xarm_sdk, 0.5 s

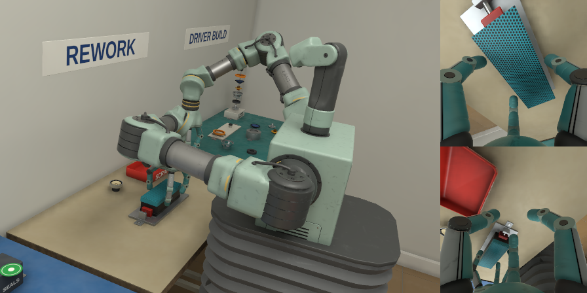R 464 -357 125, 0 0 -100, -100 7 0, 50, tips 0 -33 147, 29 17 147, -29 17 147. L 431 -145 56, 5 0 -100, 100 -8 5, 98, tips 0 61 147, 48 -28 147, -48 -28 147. Base. Camera -15 986 689, 24 -90 -35, -94 -30 14
right.set_servo_cartesian([463.6, -357.1, 124.9, 179.8, 0.1, -93.9])
right.set_gripper_position(302)
right.move_thumb(0.0, -33.3, 146.7)
right.move_index(28.6, 16.7, 146.8)
right.move_middle(-28.7, 16.7, 146.7)
left.set_servo_cartesian([430.7, -145.0, 55.7, 177.2, 0.0, 85.6])
left.set_gripper_position(589)
left.move_thumb(0.0, 61.2, 146.7)
left.move_index(47.9, -27.6, 146.8)
left.move_middle(-47.9, -27.6, 146.8)
base.move(0.0, 0.0, 0.0)

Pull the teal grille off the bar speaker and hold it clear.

right.set_servo_cartesian([463.5, -356.8, 124.9, 179.8, 0.1, -93.9])
right.set_gripper_position(304)
right.move_index(28.9, 17.0, 146.8)
right.move_middle(-28.8, 16.3, 146.9)
left.set_servo_cartesian([431.1, -145.3, 54.3, 177.3, 0.0, 85.6])
left.set_gripper_position(379)
left.move_thumb(0.0, 50.9, 146.7)
left.move_index(28.3, -16.6, 146.8)
left.move_middle(-28.3, -16.6, 146.8)
base.move(0.1, -0.1, 0.0)
